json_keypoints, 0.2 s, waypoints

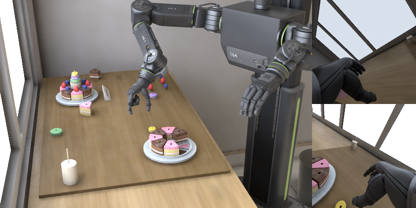R 538 -158 99, 14 32 -94, 97 -25 6, 39, tips 12 4 104, 13 75 105, 5 36 62, -8 33 55, -18 33 50. L 543 331 271, 37 2 -93, -93 -5 -37, 60, tips 13 -3 105, 17 -76 105, 4 -75 105, -10 -76 102, -23 -77 91. Base. Camera 1438 951 803, -60 -68 -43, -74 67 -1
{"right": {"points": [521.3, -196.2, 212.1, 509.6, -150.9, 97.8, 566.6, -165.8, 101.2], "thumb": [12.4, 3.8, 104.3], "index": [12.9, 74.5, 105.4], "middle": [5.4, 36.4, 62.2], "ring": [-8.4, 33.4, 55.3], "little": [-18.1, 32.8, 49.8]}, "left": {"points": [498.7, 328.8, 382.7, 506.4, 328.9, 256.4, 580.4, 332.7, 286.2], "thumb": [12.8, -3.0, 104.6], "index": [17.5, -75.6, 105.3], "middle": [3.7, -75.4, 105.4], "ring": [-10.3, -76.1, 102.2], "little": [-22.9, -77.2, 90.6]}, "base": [0.0, 0.0, 0.000]}

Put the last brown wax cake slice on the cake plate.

{"right": {"points": [487.9, -268.2, 205.8, 487.9, -213.2, 95.2, 542.1, -235.8, 99.6], "thumb": [12.4, 3.9, 104.3], "index": [12.9, 74.7, 105.4], "middle": [5.5, 36.5, 61.4], "ring": [-8.4, 33.5, 55.4], "little": [-17.9, 32.8, 49.6]}, "left": {"points": [498.6, 328.3, 382.8, 506.3, 328.6, 256.5, 580.3, 332.5, 286.3]}}
